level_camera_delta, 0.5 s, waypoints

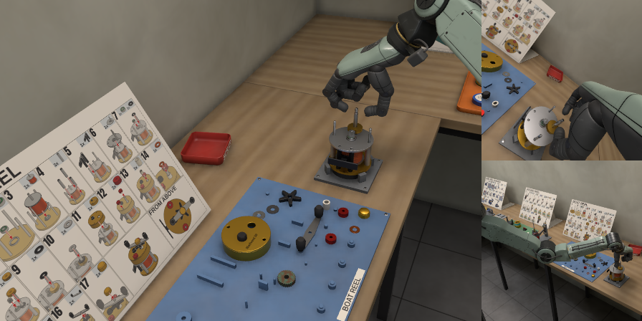R 198 509 823, 0 100 0, -88 0 48, 18, tips 22 30 129, 23 82 131, 8 52 89, -13 49 79. Base. Camera 635, -5 60 80, 100 8 0

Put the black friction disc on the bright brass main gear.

R447470461500500500501t500500500i500499500m500500500r500500500 B500500500
